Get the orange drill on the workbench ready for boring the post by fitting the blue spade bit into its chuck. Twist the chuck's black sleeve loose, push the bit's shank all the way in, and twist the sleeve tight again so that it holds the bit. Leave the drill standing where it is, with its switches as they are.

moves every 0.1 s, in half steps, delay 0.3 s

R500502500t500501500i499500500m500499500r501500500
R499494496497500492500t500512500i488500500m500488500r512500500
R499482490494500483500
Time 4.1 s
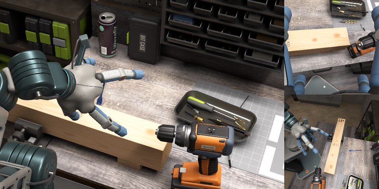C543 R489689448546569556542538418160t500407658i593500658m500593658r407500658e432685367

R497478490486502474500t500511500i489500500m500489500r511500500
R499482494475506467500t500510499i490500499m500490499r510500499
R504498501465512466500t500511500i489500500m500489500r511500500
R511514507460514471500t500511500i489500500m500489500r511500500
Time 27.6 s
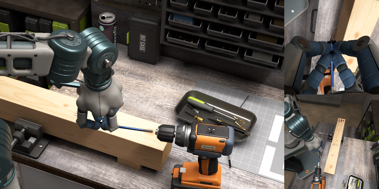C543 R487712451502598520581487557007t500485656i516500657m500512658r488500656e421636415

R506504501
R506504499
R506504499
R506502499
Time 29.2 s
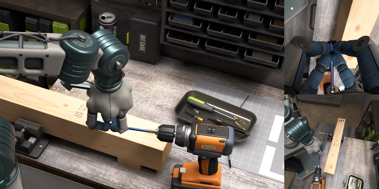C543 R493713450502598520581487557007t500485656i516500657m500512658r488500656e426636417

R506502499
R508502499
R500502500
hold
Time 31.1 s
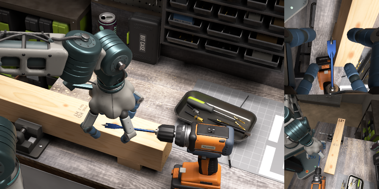C543 R494713450502598520581487557079t500451657i549500657m500549657r451500657e427636417

R505470503500502500500
R517458508500514498500
R532458516501530494500
R541470519505542489500
R536486515508548485500
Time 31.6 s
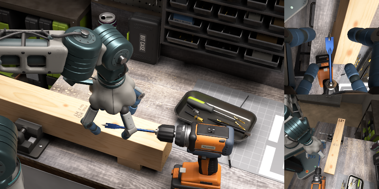C543 R495707451503598520583486554079t500451657i549500657m500549657r451500657e427636417

R530498510509550481500
R523504503509550479500
R518506500509548477500
R514508496509548477500
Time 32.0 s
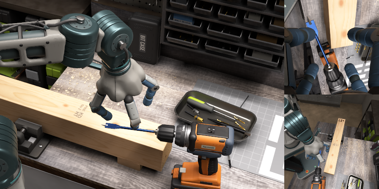C543 R504703454519596520594476523079t500451657i549500657m500549657r451500657e424636416

R511510494511548476500
R509510493511548474500
R509510491511548474500
R507510491513548474500
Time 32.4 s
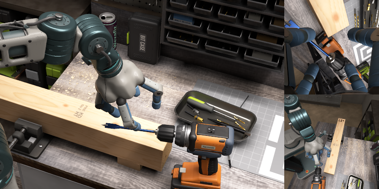C543 R508703454541590517591461487079t500451657i549500657m500549657r451500657e417636411

R507512489512546472500
R507512489510546472500
R507514489510546472500
R509516491512544472500
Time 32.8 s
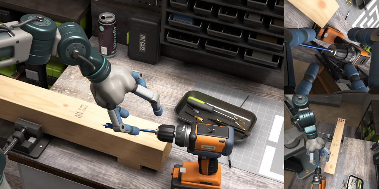C543 R510705452561579507572448454079t500451657i549500657m500549657r451500657e414636408

R511516490511538474500
R509514493509530479500
R508510497506520485500
R504506497
